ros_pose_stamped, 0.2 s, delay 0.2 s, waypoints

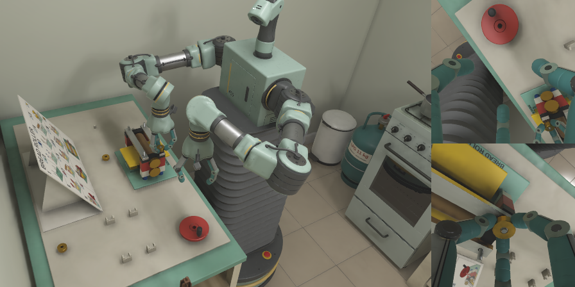R 408 -19 973, -1 0 -100, -6 100 0, 21, tips 0 -18 147, 16 10 146, -17 9 146. L 400 231 1054, 0 0 -100, 100 -1 0, 78, tips 0 47 146, 40 -24 147, -41 -23 147. Base. Camera 827 930 1847, -44 -64 -63, -86 50 9
right_pose: {position: {x: 0.4081, y: -0.0186, z: 0.9726}, orientation: {x: 0.031, y: -1.000, z: -0.001, w: 0.003}}
right_gripper: {position: 0.0212}
right_thumb: {thumb_x: 0.0000, thumb_y: -0.0178, thumb_z: 0.1466}
right_index: {index_x: 0.0164, index_y: 0.0097, index_z: 0.1460}
right_middle: {middle_x: -0.0166, middle_y: 0.0090, middle_z: 0.1464}
left_pose: {position: {x: 0.4003, y: 0.2313, z: 1.0537}, orientation: {x: -0.710, y: -0.704, z: 0.000, w: 0.001}}
left_gripper: {position: 0.0780}
left_thumb: {thumb_x: 0.0000, thumb_y: 0.0469, thumb_z: 0.1464}
left_index: {index_x: 0.0404, index_y: -0.0239, index_z: 0.1468}
left_middle: {middle_x: -0.0409, middle_y: -0.0235, middle_z: 0.1467}
base: {forward: 0.0000, left: 0.0000, turn_left: 0.000}

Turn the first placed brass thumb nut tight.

right_pose: {position: {x: 0.4080, y: -0.0180, z: 0.9735}, orientation: {x: -0.305, y: -0.952, z: -0.001, w: 0.003}}
right_gripper: {position: 0.0074}
right_thumb: {thumb_x: 0.0000, thumb_y: -0.0060, thumb_z: 0.1410}
right_index: {index_x: 0.0047, index_y: 0.0026, index_z: 0.1396}
right_middle: {middle_x: -0.0025, middle_y: 0.0015, middle_z: 0.1396}
left_pose: {position: {x: 0.4003, y: 0.2312, z: 1.0541}, orientation: {x: -0.715, y: -0.699, z: 0.000, w: 0.001}}
left_gripper: {position: 0.0792}
left_thumb: {thumb_x: 0.0000, thumb_y: 0.0477, thumb_z: 0.1463}
left_index: {index_x: 0.0406, index_y: -0.0241, index_z: 0.1469}
left_middle: {middle_x: -0.0415, middle_y: -0.0237, middle_z: 0.1466}
base: {forward: 0.0000, left: 0.0001, turn_left: 0.001}
